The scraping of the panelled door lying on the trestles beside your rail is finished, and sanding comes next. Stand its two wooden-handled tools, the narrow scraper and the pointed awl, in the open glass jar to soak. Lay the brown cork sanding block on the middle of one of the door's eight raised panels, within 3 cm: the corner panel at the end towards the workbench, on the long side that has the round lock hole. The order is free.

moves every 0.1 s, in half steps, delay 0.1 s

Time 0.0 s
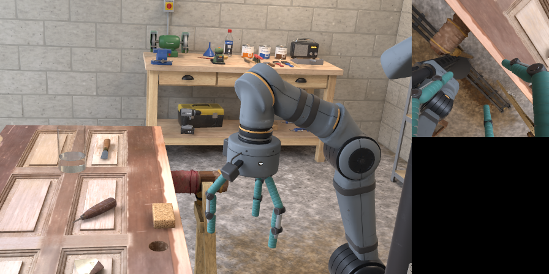C518 R527621473499600500401499484128e576579480

hold
R500496500
R500488500e500488500
R500478500e502476501
R500468500e502464501
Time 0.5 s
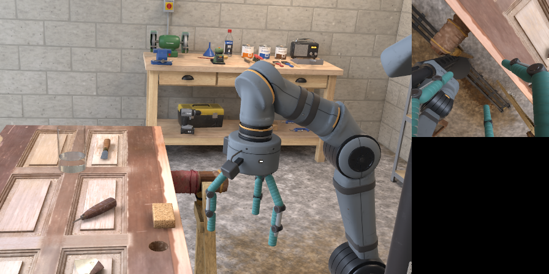C518 R527619473499600500401499484128e576577480

R500458500e498460499
R500448500e492460498
R500446500e489462499
R500454500e494460499
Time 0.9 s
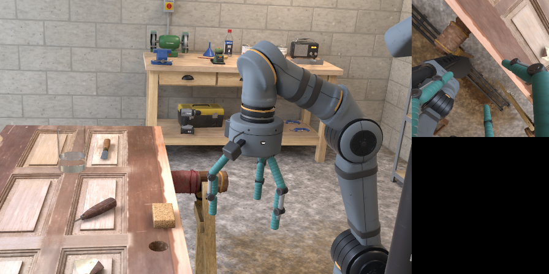C518 R527608473499600500401499484128e575568480

R500460500e498458499
R500462500e502458501
R500460500e500458500
R500460500e500458500
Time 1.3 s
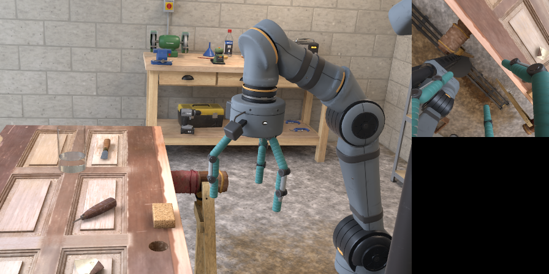C518 R527601473499600500401499484128e575562480

R500458500e500458500
R500458500e500458500
R500456500e498458499
R500460500e500458500
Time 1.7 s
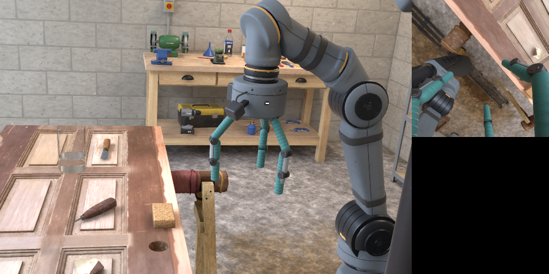C518 R527591473499600500401499484128e575550480

R500460500e502458501
R500458500e500458500
R500456500e498458499
R500458500e500458500
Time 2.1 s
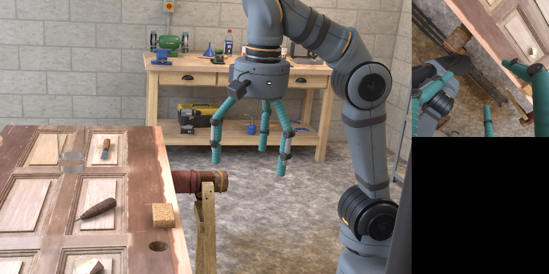C518 R527582473499600500401499484128e575541480

R500460500e502458501
R500460500e500458500
R500464500e503458499
R500472500e508456502
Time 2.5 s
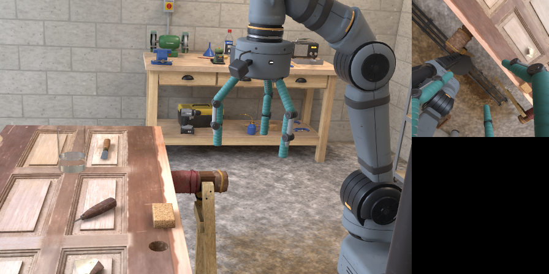C518 R527573473499600500401499484128e575532480

R500482500e508470502
hold
hold
hold
